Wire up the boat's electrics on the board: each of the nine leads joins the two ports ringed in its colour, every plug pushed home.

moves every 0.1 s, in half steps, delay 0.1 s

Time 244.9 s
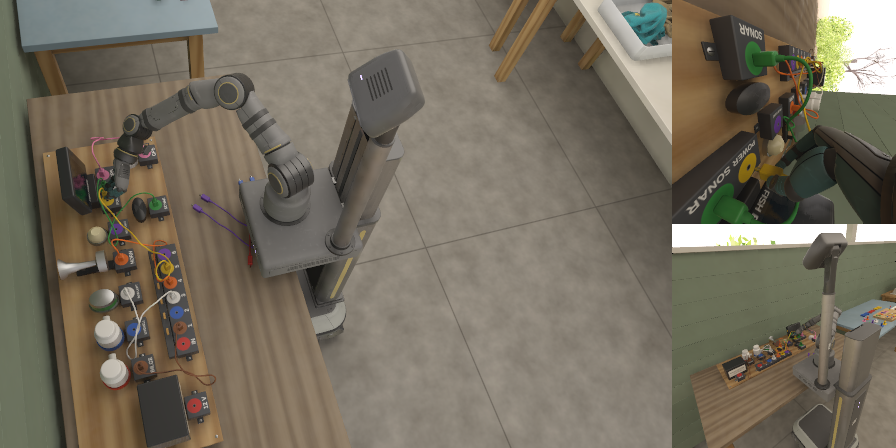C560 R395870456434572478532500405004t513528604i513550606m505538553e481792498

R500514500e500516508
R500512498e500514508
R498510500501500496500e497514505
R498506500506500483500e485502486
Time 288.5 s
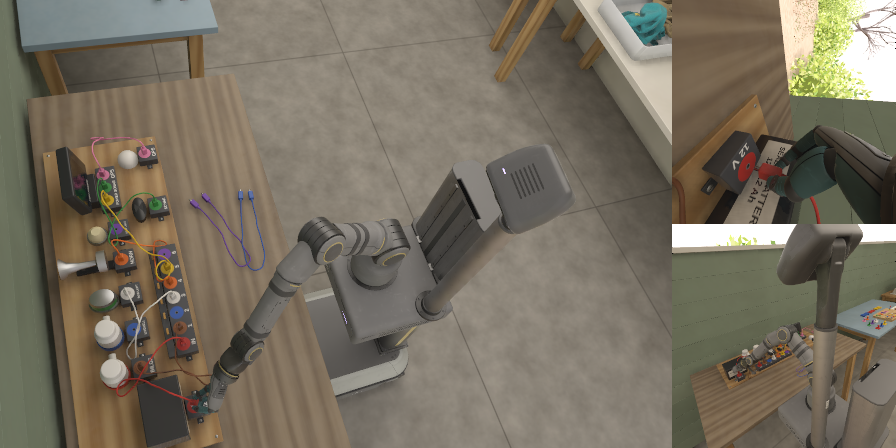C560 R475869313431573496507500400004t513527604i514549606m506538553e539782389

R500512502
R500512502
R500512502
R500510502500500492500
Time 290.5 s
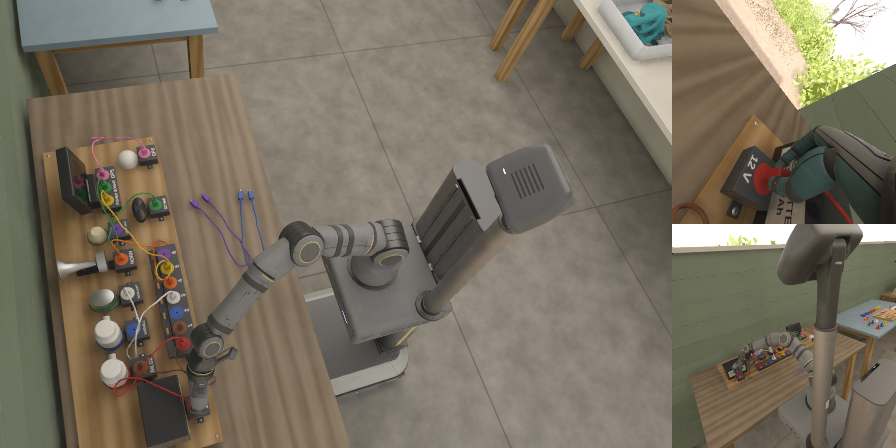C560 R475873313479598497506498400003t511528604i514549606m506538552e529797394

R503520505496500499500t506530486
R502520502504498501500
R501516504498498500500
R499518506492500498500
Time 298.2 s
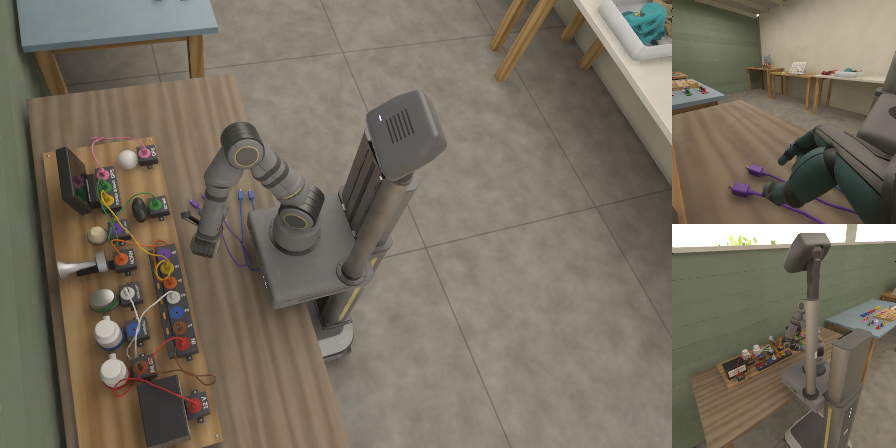C560 R467870452450570551571500570016t513519605i513560605m505536562e489770439

R491538512
hold
hold
hold
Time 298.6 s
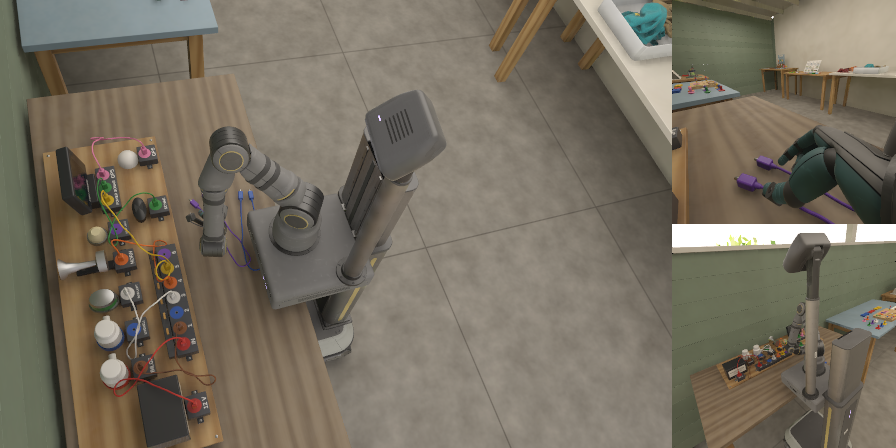C560 R465878456445568548565500576016t513519605i513560605m505536562e483776440

hold
hold
R498500500
R498500498
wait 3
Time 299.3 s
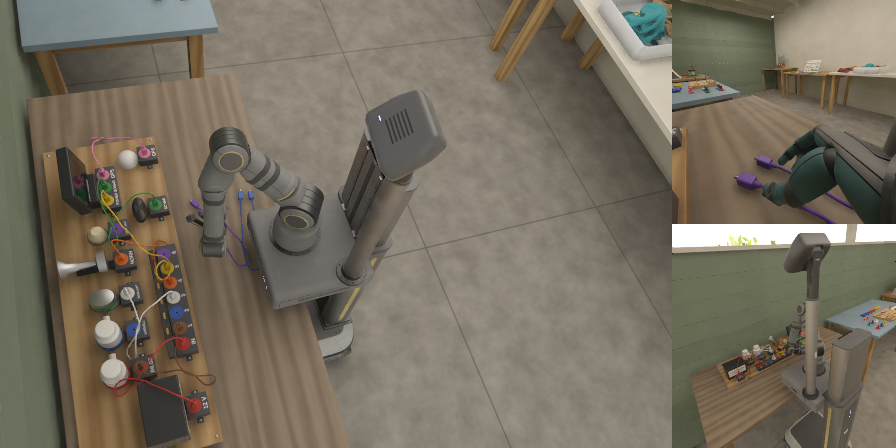C560 R465878456445568548565500576016t513519605i513560605m505536562e483776440

Rt500501500
R495502503t500506499i500494499
R492504506t500501500i500498500
R490506508t500507498i500493498
R490506508500498502500t500499500i500501500
R490506506
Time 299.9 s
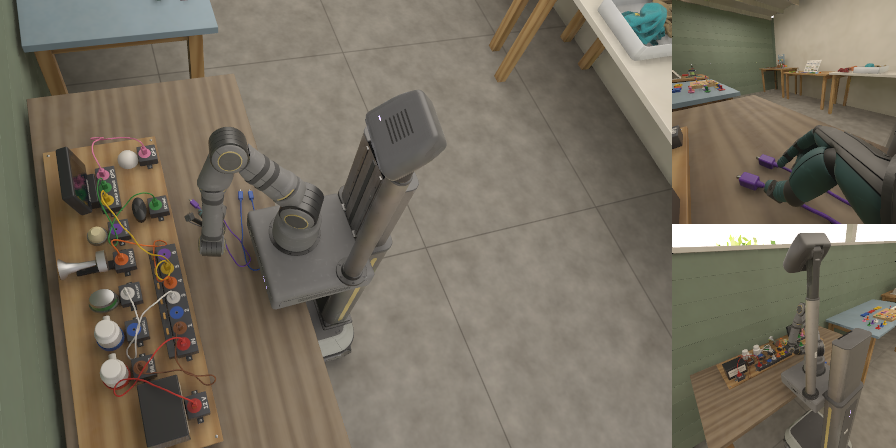C560 R464879457445568548565500576010t513524604i513555605m505536562e482776440

R490506506
R490506506
R490508508
R492508508t500499500
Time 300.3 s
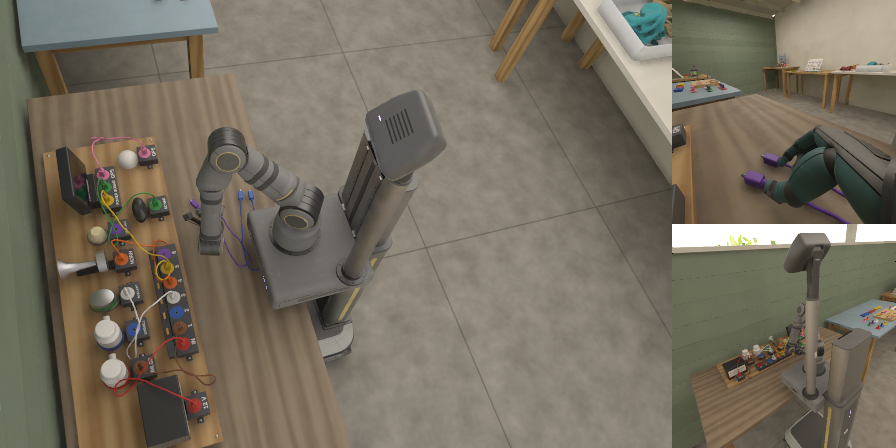C560 R462880458444568547565501576013t513522604i513557605m505537562e482777440

R492508508
R492506506
R490508506
R490508506498500502500
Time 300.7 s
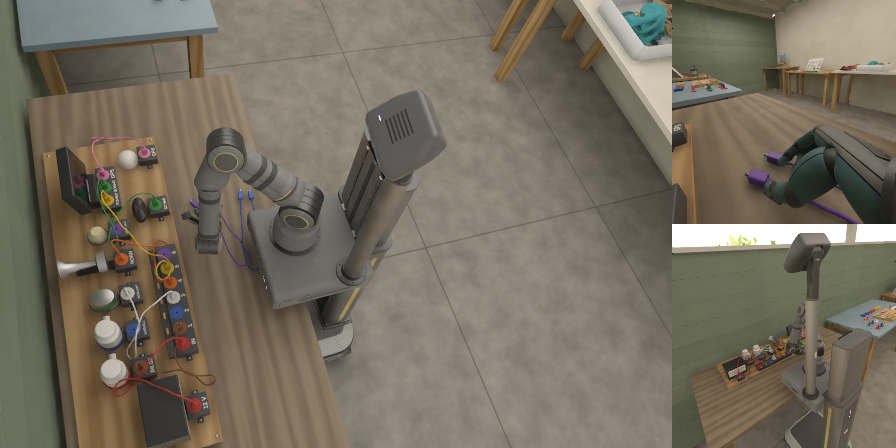C560 R461882459444568547565501576013t513521604i513557605m505537562e481779441

R490508506
R492508506e495508511
R492508506500498500500
R492508506
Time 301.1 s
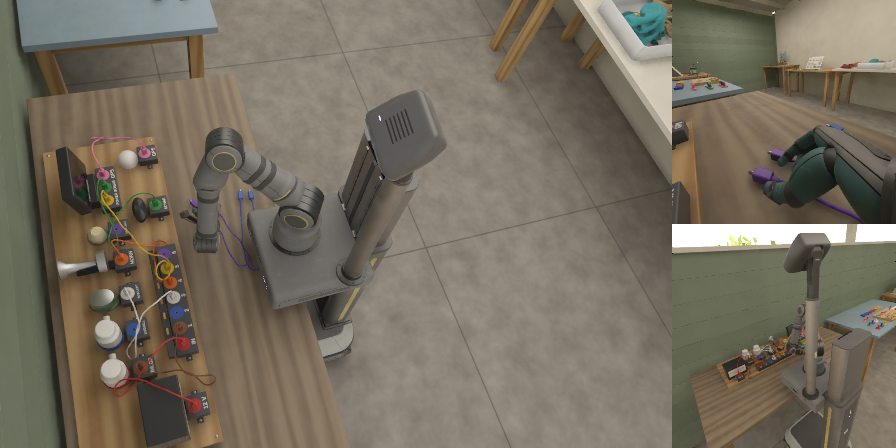C560 R459884460443568546565502576013t513521604i513557605m505537562e480780442

R492508508
R490508506
R490508506
R493510505
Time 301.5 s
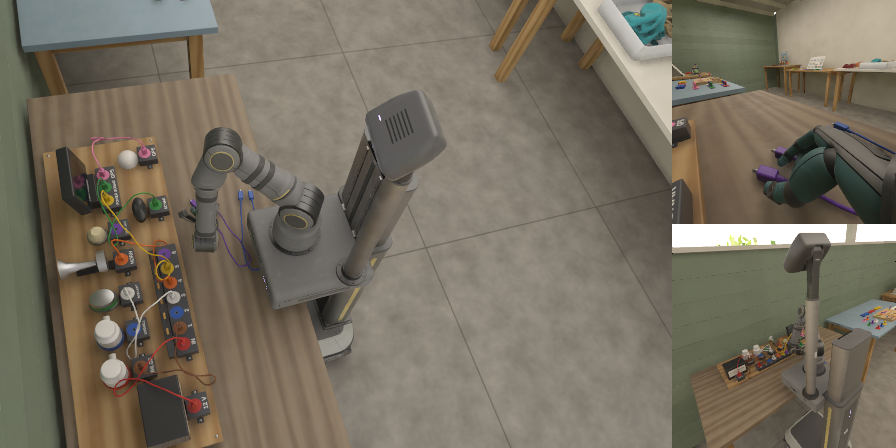C560 R458885462443568546564502577013t513521604i513557605m505537562e479781443

R495510505
R495508505
hold
hold
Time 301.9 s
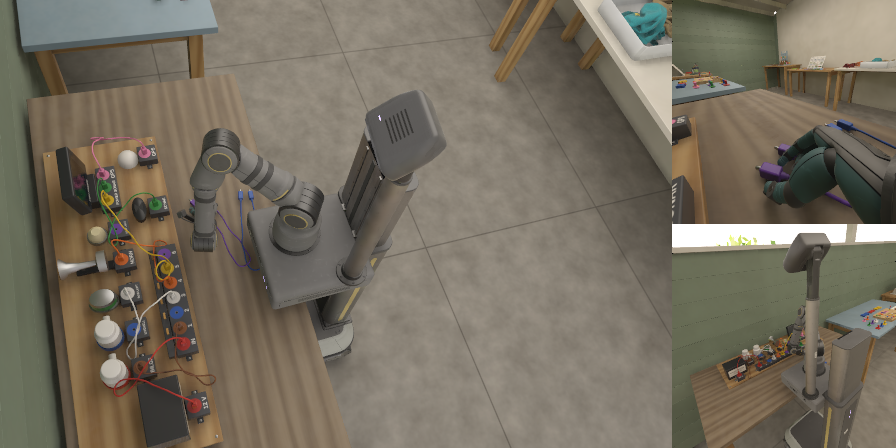C560 R457887462443568546564502577013t513521604i513557605m505537562e478783443

hold
Rt500504500i500497500
hold
Rt500504500i500496500
Rt500504500i500496500
Ri500496500
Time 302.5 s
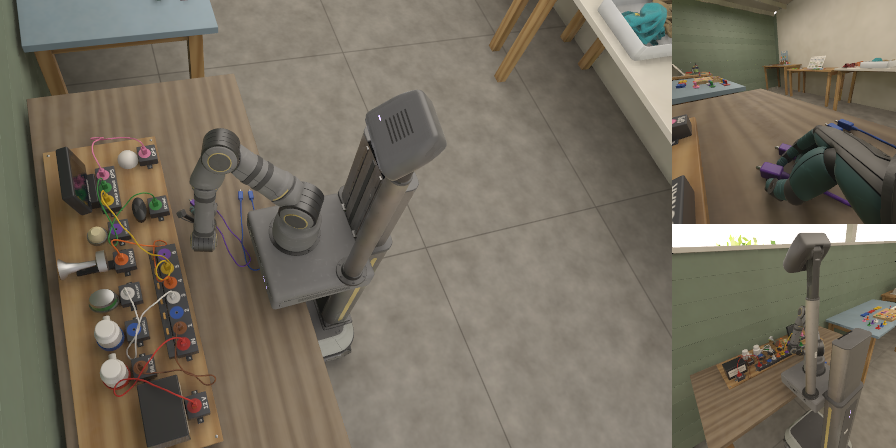C560 R457887463443568546564502577008t513525604i513554605m505537562e478783443

Rt500503500i500496500
Rt500504500i500496500
Rt500504499i500496499
Rt501510496i502490496m500500498
R500500500t502516494i503484493m500500497
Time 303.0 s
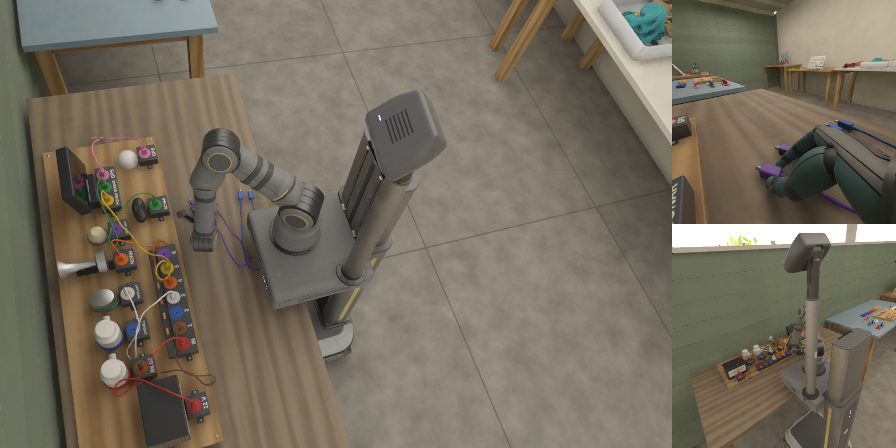C560 R457887462443568546564502577004t513527605i513551606m505537562e478783443

R500494500
R500480500m500500497
R498462500495508495500i502486495m500500497
R496448499487528487500
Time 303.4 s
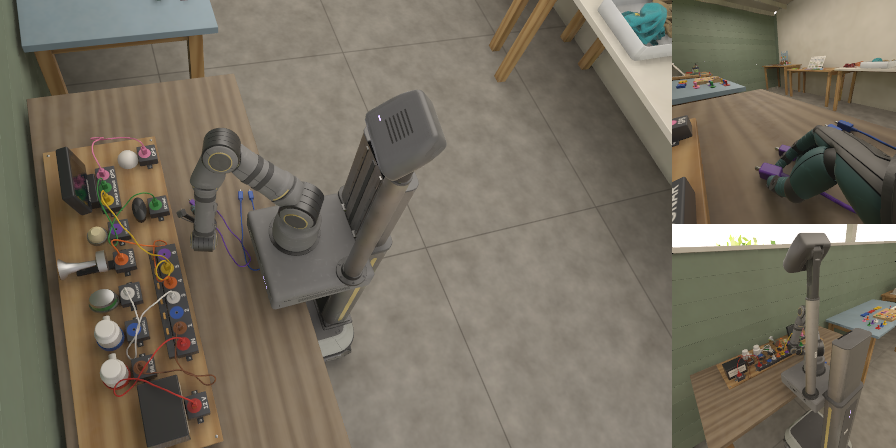C560 R457886462443568546564502577003t513528604i514550605m505537559e478782443

R494440499476544478500m500500497
R491438494469554474500
R489440487465556475500e536476533
R486444480462556477500m500500498
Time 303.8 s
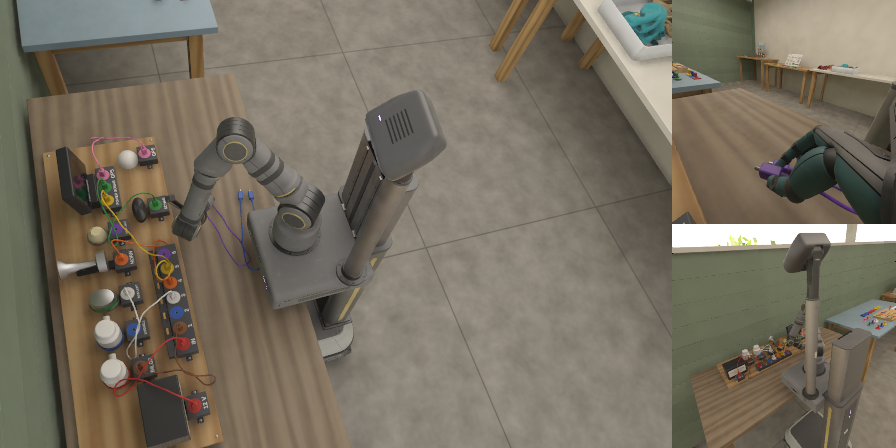C560 R456874462466581547583502556003t513528604i514550605m505537556e489772448

R483448474461554481500
R481454467460554485500
R482458463460556489500m500501498
R481464459459556493500
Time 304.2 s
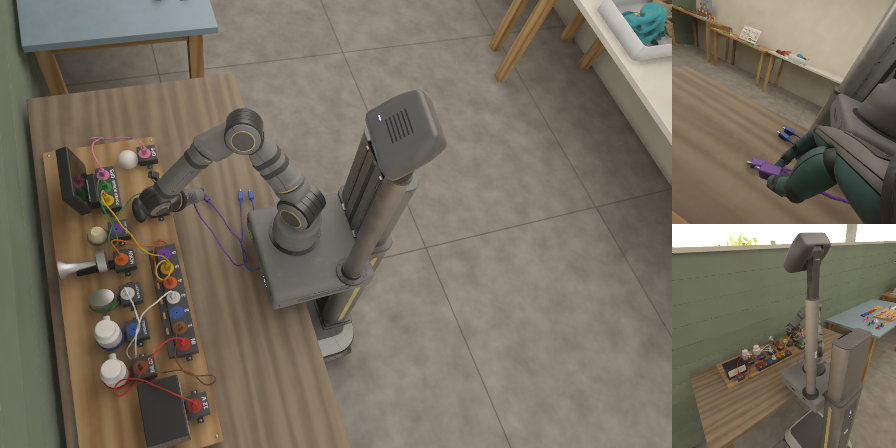C560 R454865456491594533597502523003t513528604i514550605m505537554e490772453

R481468457458556496500
R482472455457554500500
R482476455458554505500
R484480453459556507500
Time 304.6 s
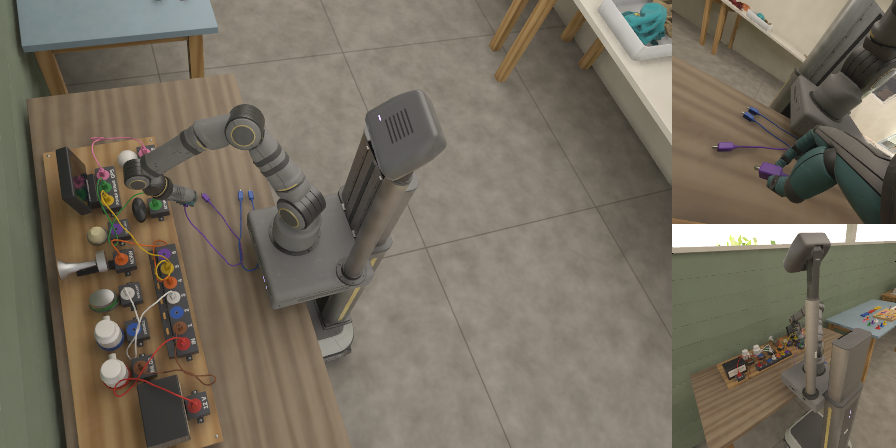C560 R451860447500600507599501487003t513528604i514550605m505538552e491774458

R484482451460556511500
R484484451460556515500
R485486449461556518500
R485490447464556523500
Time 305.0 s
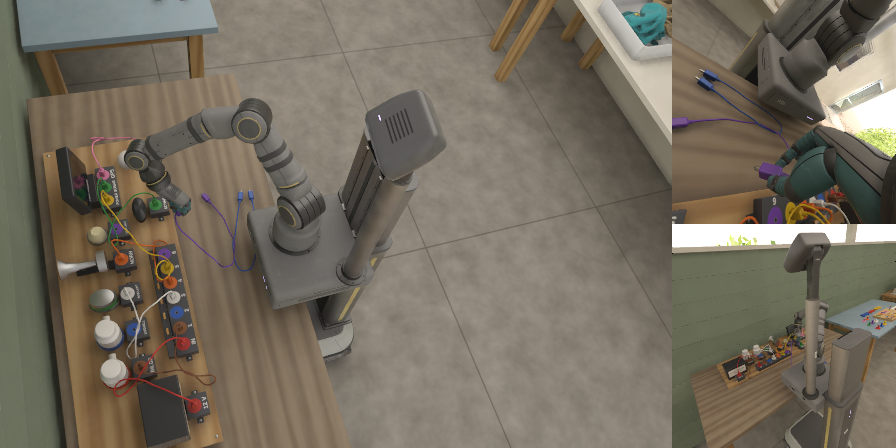C560 R448857438492599486590501457003t513528604i514550605m505538552e495773461

R486496445466556525500
R488504446469554528500
R487514448471554530500e553490527
R491528451474556533500e556510552
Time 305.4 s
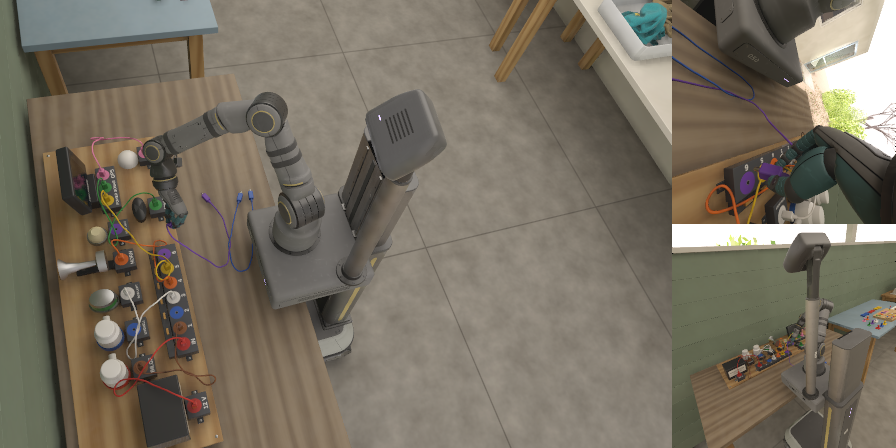C560 R445855428470591471569500428003t513528604i514550605m505538552e504769464

R493540457478554534500e555538580
R497552467485548531500e545566599
R498554475490538526500e530584595
R499550479494522517500t504515495e509576570
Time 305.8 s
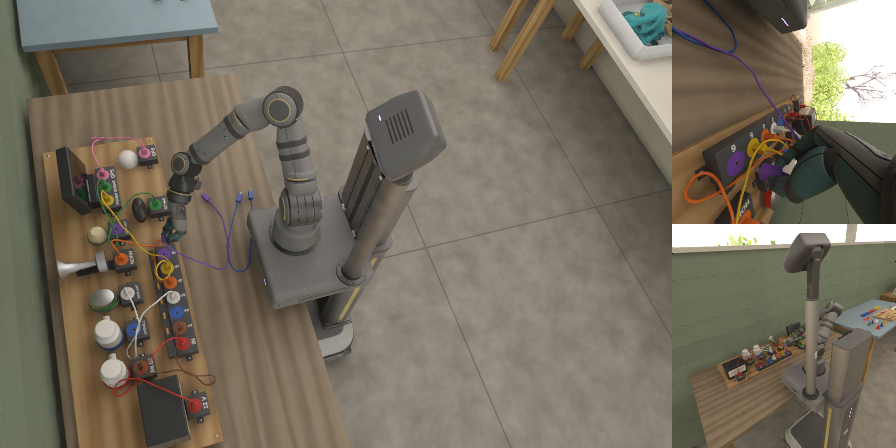C560 R442863420440576475538500407003t513528604i514550605m505538552e514778481

R497540485e495556540
Re492528517
hold
R500502498
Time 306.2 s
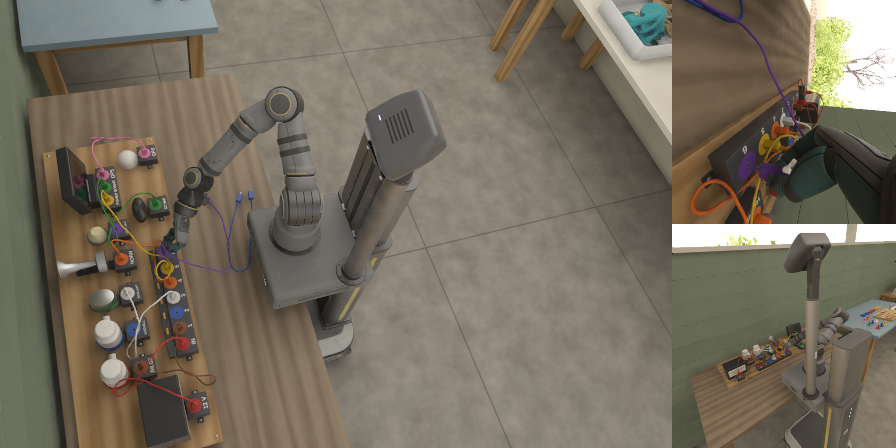C560 R441869417435572478532500405003t514528604i514550605m505538552e514785486

hold
hold
hold
hold
hold
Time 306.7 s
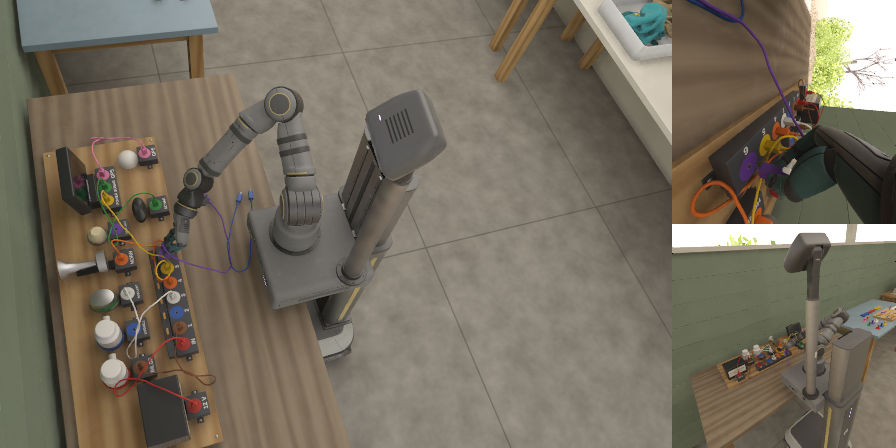C560 R442869417435572478532500405003t515528604i514550605m505538552e513786486

Rt500515495
hold
hold
hold
hold
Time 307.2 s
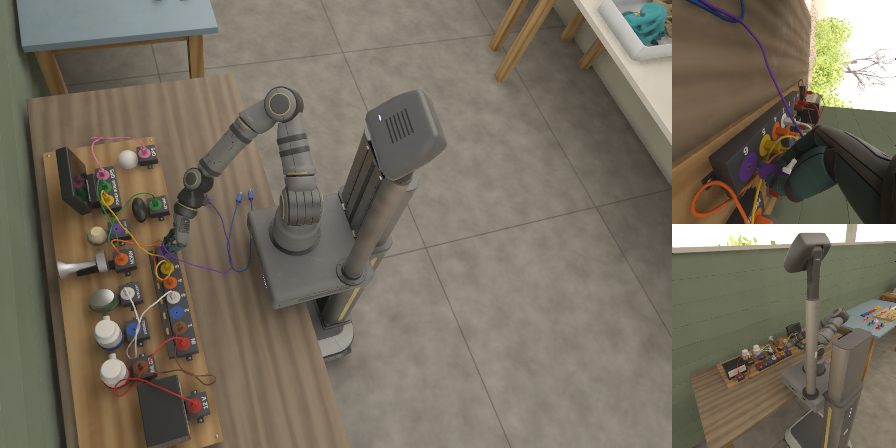C560 R442869417435572478532500405003t514528604i514550605m505538552e513785486

hold
hold
hold
hold
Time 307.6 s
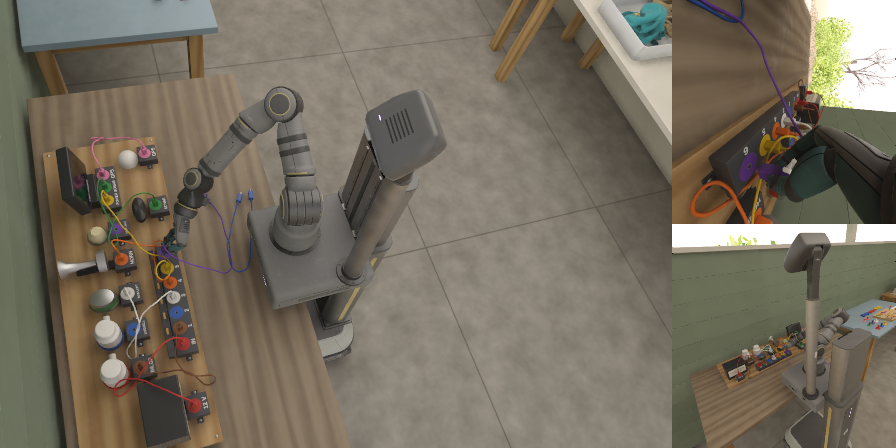C560 R442869417435572478532500405003t513528604i514550605m505538552e513785486

hold
hold
hold
hold
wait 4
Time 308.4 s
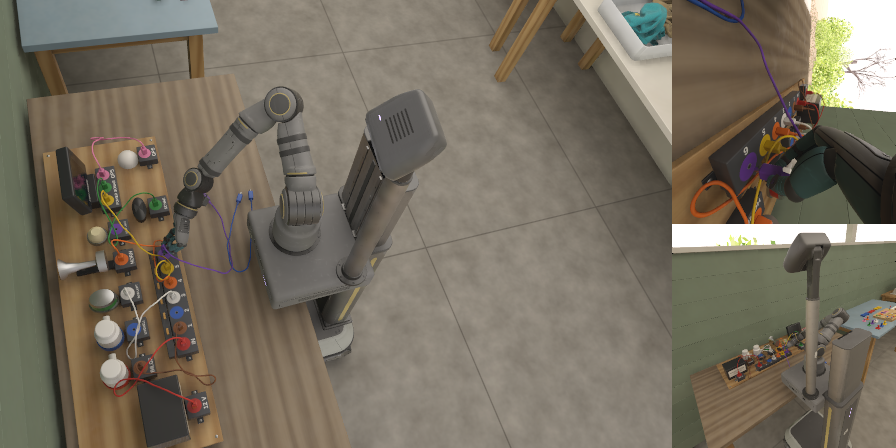C560 R442869417435572478532500405003t513528604i514550605m505538552e513785486

hold
hold
hold
hold
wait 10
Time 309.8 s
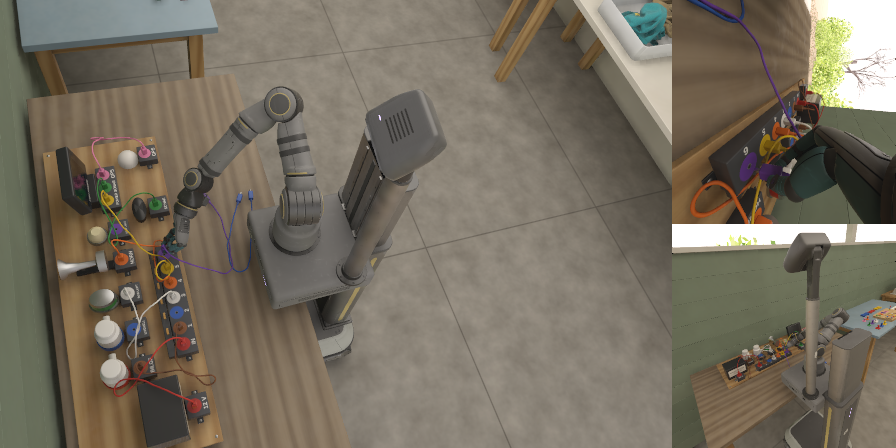C560 R442869417435572478532500405003t513528604i514550605m505538552e513785486

hold
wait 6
Rt503515495
hold
hold
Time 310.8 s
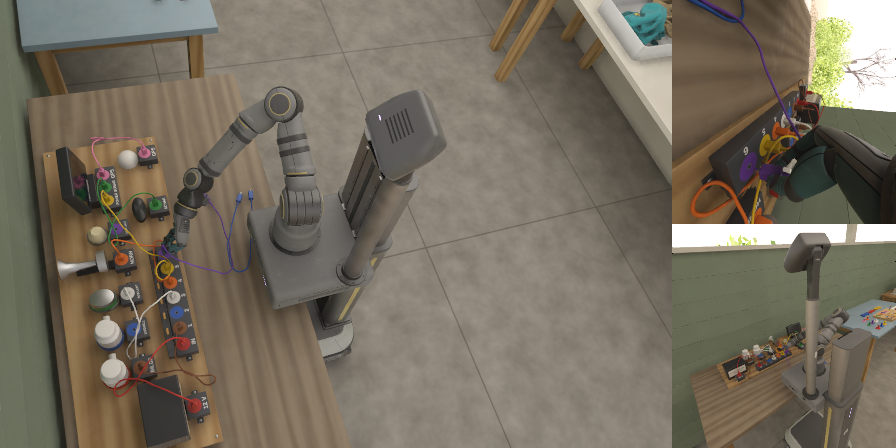C560 R442869417435572478532500405003t514528604i514550605m505538552e513785486

hold
hold
hold
hold
hold
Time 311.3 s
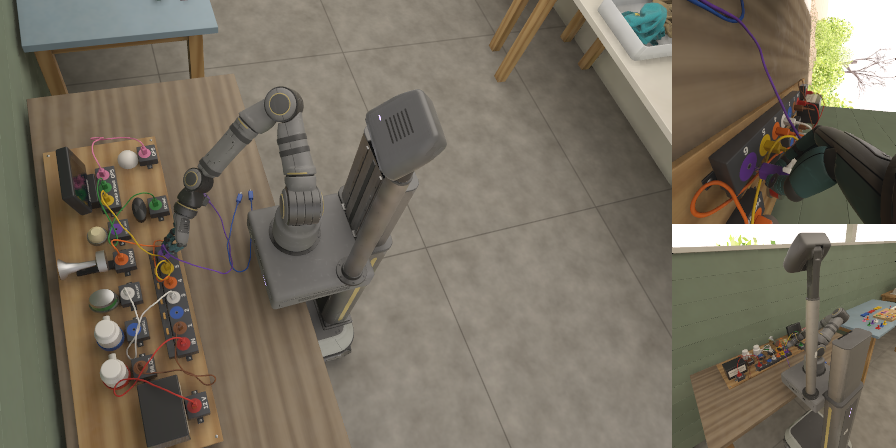C560 R442869417435572478532500405003t515528604i514550605m505538552e513785486

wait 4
Rt500515495i502485494
hold
hold
hold
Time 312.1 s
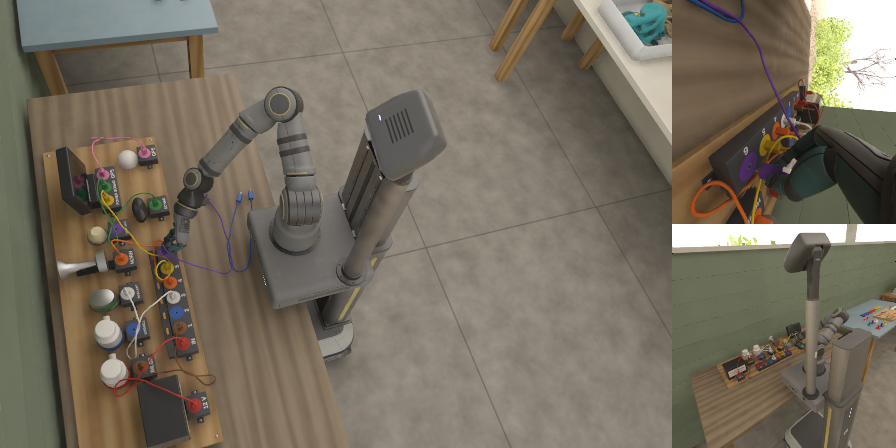C560 R442869417435572478532500405003t514528604i514550605m505538552e513785486

hold
hold
hold
hold
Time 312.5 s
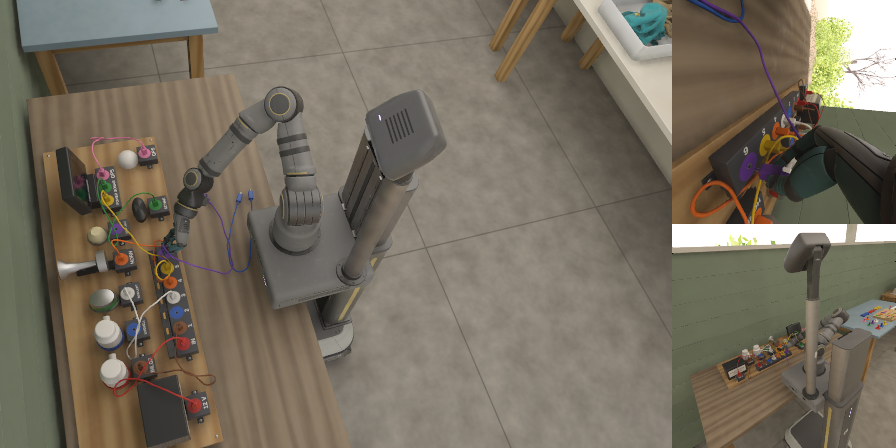C560 R442869417435572478532500405004t514528604i515550605m505538552e513785486

hold
hold
hold
hold
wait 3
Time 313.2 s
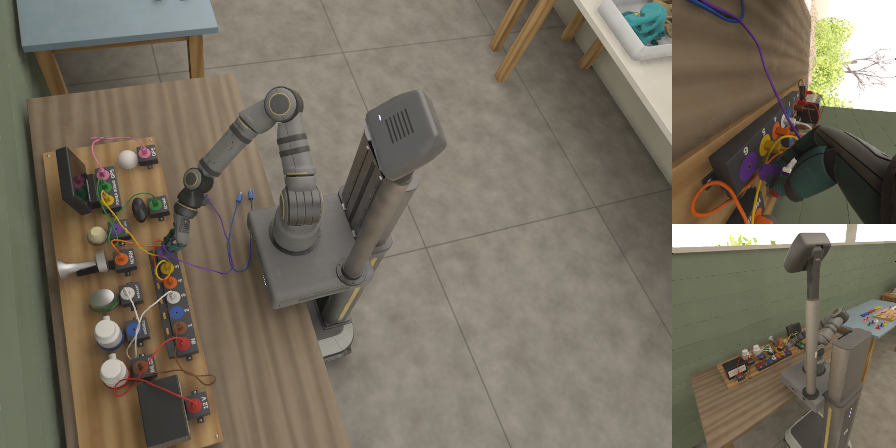C560 R442869417435572478532500405004t514528604i515550605m505538552e513785486

hold
hold
hold
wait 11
R508498508t502516494
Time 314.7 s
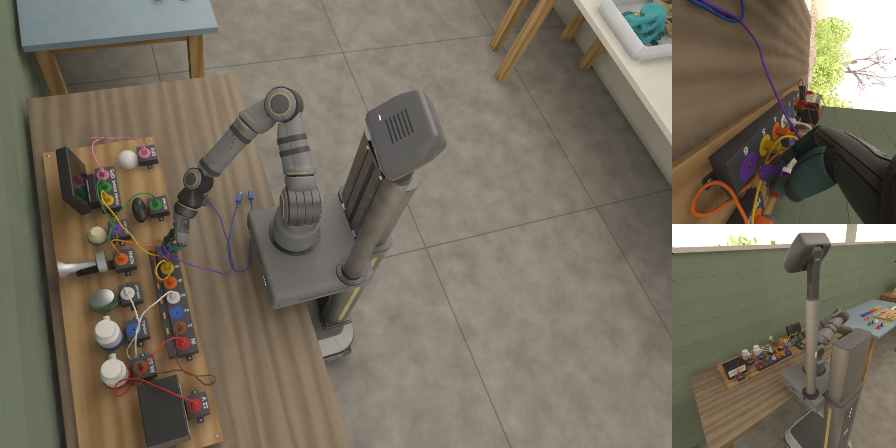C560 R442869417435572478532500405004t514528604i515550605m505538552e513785486

R517498516e526506510
R522500519e534508514
R519500517e528508513
R510502509e517506508
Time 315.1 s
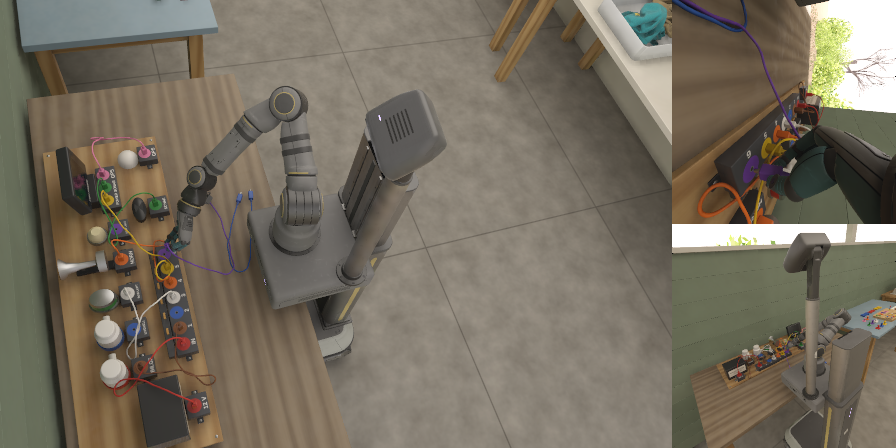C560 R445869420435572478532500405003t514528604i515550605m505538552e518786488

R502504502e505508507
R491504494e491512504
R483502486e481512502
R478500481e476510499
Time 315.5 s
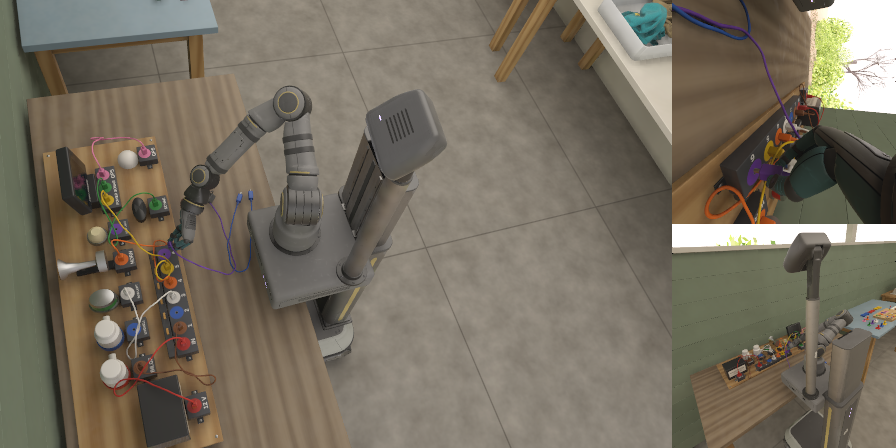C560 R445869420435572478532500405003t514528604i515550605m505538552e519788489

R480498481e478508499
R486498489
hold
hold
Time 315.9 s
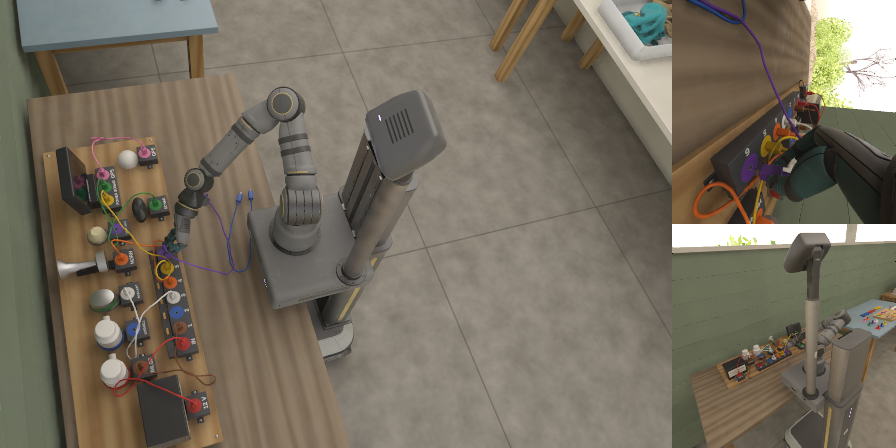C560 R442869417435573478532500405003t514528604i515550605m505538552e515789489

hold
hold
R498500500
hold
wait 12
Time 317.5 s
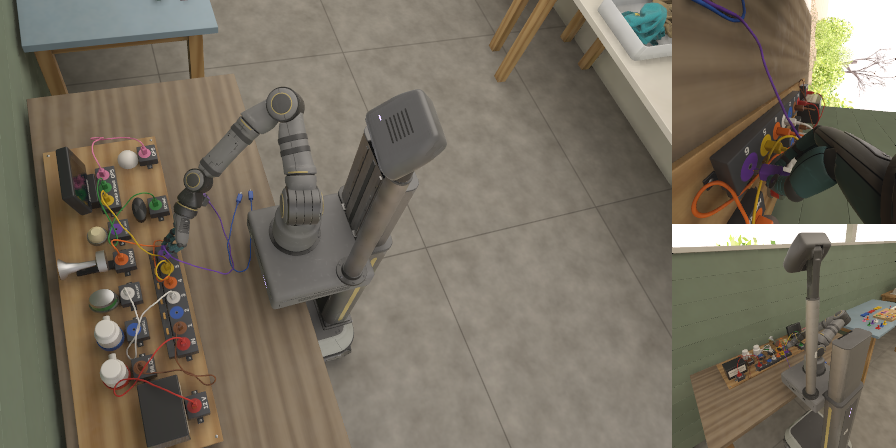C560 R442869417435572478532500405003t514528604i515550605m505538552e515789489

hold
hold
hold
hold
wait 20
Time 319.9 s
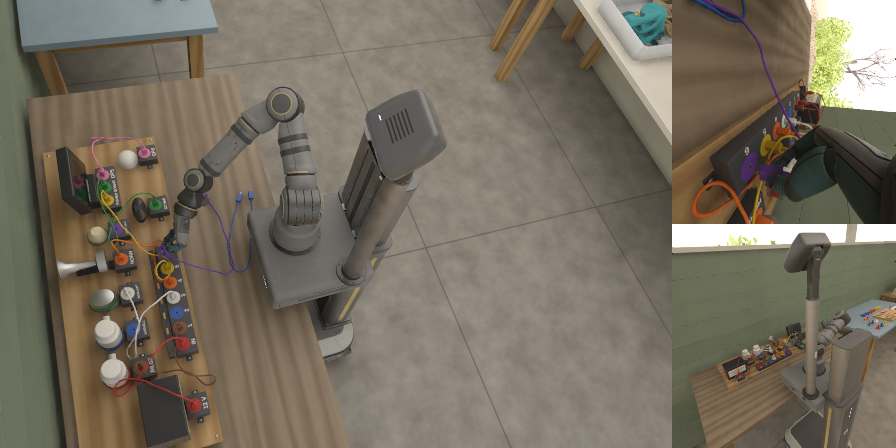C560 R442869417435572478532500405004t514528604i515550605m505538552e515789489

hold
hold
hold
hold
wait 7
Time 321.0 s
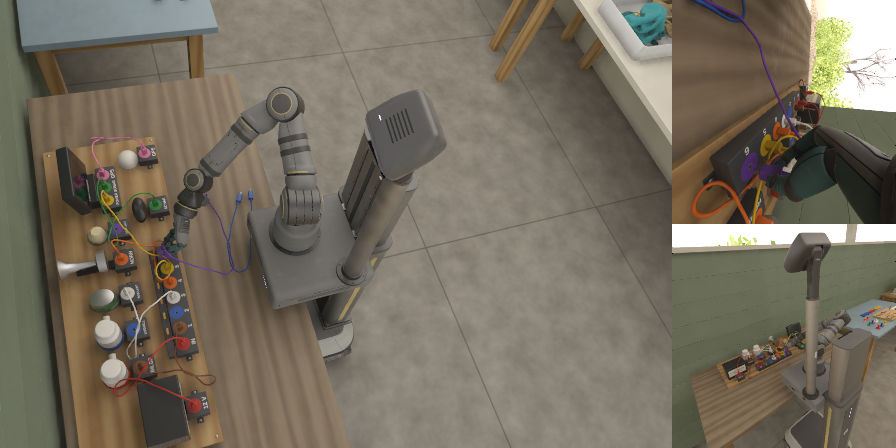C560 R442869417435572478532500405003t514528604i515550605m505538552e515789489

hold
hold
hold
hold
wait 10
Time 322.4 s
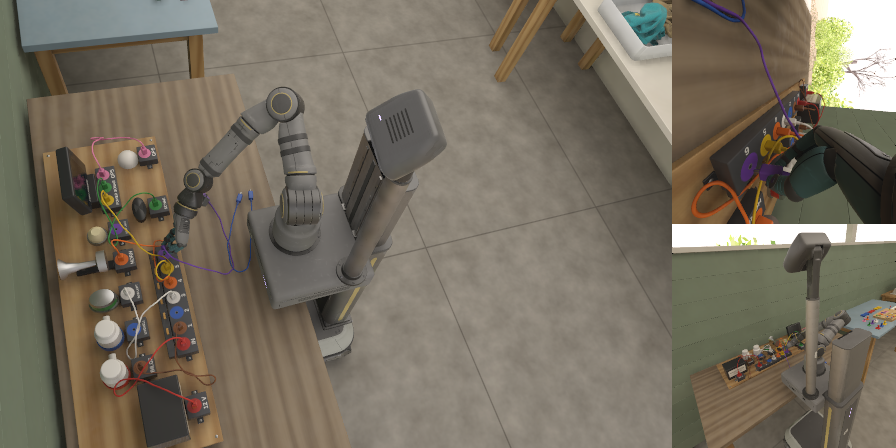C560 R442869417435572478532500405003t514528604i515550605m505538552e515789489

hold
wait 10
R496500499496500491500
R494500499491500484500e487510501
R492502498492500480500
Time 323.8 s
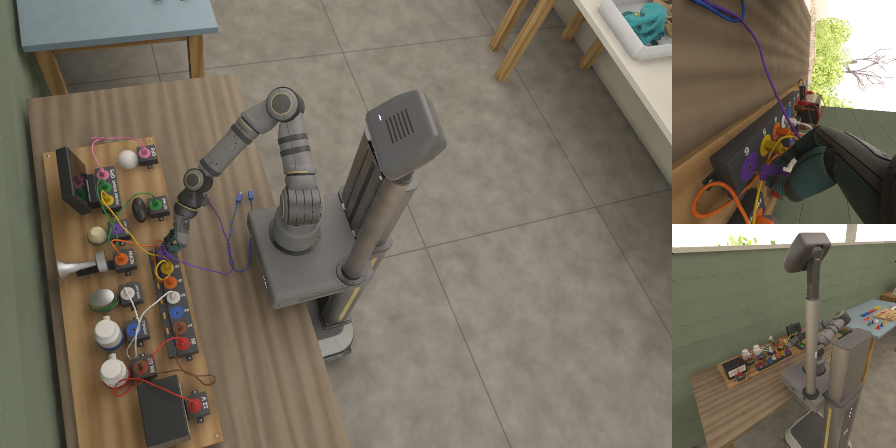C560 R442869417436573477532499405004t514528604i515550605m505538552e514789489

R494502499493500484500
R496500499496500489500
hold
hold
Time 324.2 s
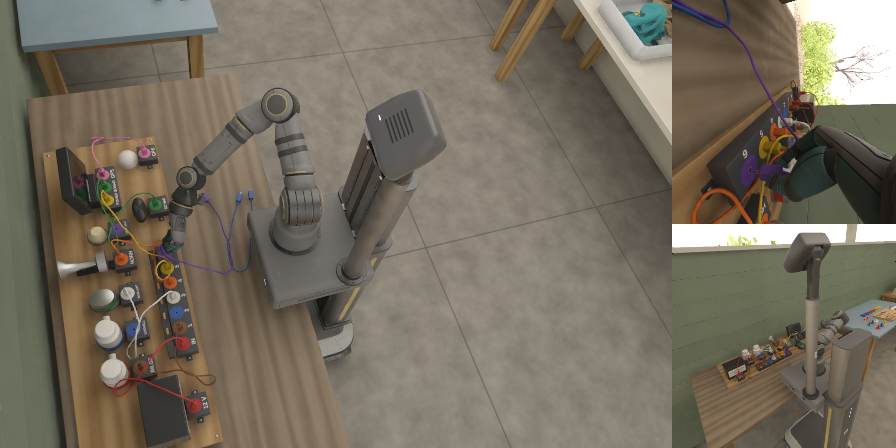C560 R441870417444579474531491405003t514528604i515550605m505538552e511790488

hold
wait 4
R498502500
R498504500
R498508502
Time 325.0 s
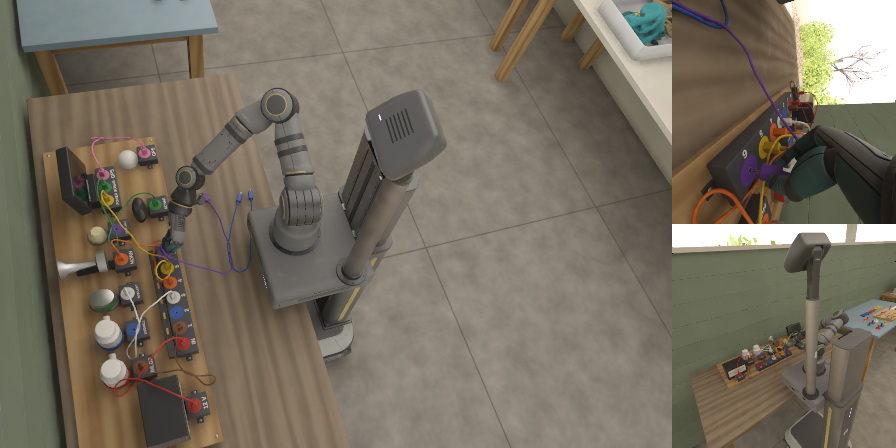C560 R441870417444579474531491405004t514528604i515550605m505538552e511790488

R500510500
R500512500
R500510500
R498508500
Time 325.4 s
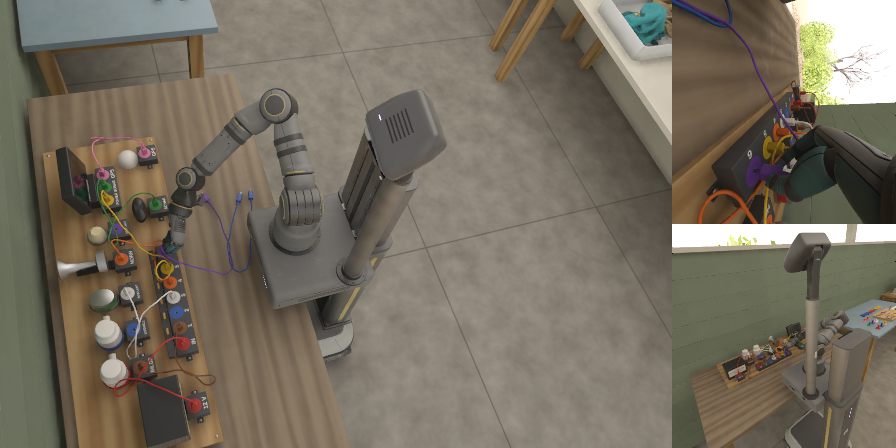C560 R441872417444579474531491406003t514528604i515550605m505538552e511791489

Rt503516494i501486495
hold
hold
hold
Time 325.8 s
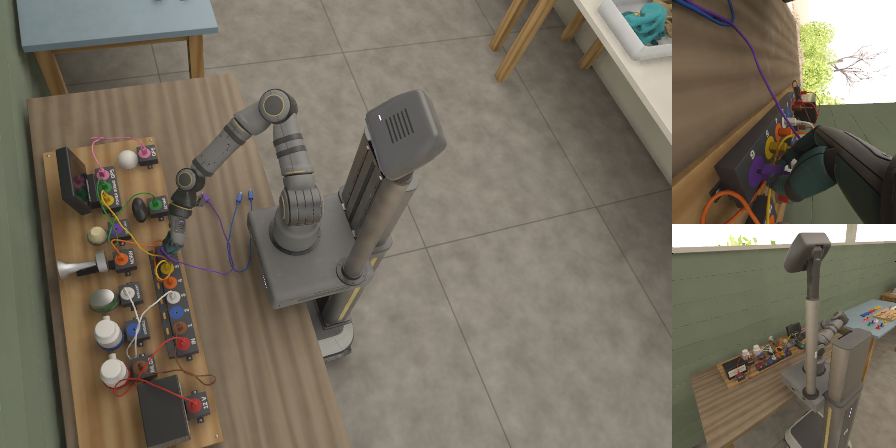C560 R441873417444579474531491405003t514529604i513551605m505538552e510792489

R498500500
R496500499
R498500498
R500502498
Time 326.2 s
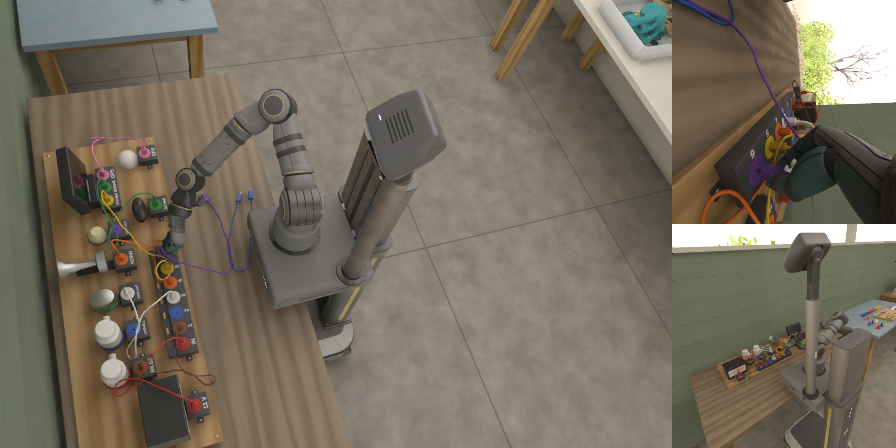C560 R440873417444579474531491405003t514529604i513551605m505538552e510792489

R504502499
R503502503
R501500504
R497500503
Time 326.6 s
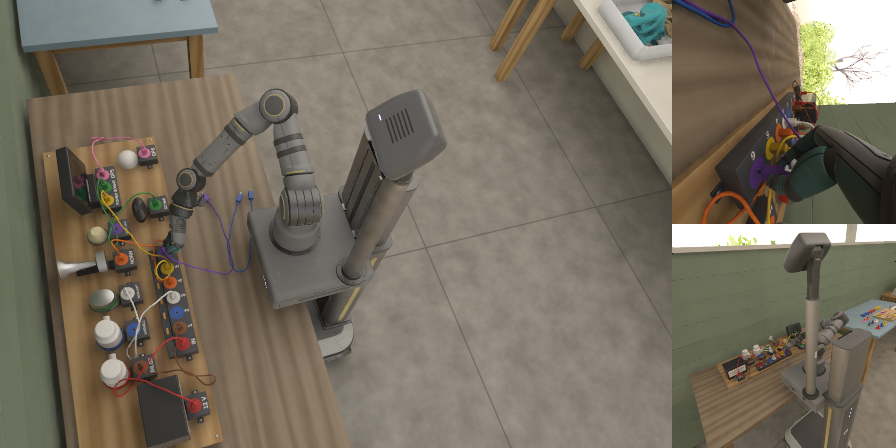C560 R441873417444579474531491405003t514529604i513551605m505538552e511792489

R494500501
R494502499
Rt501514495i503485494
R500502498
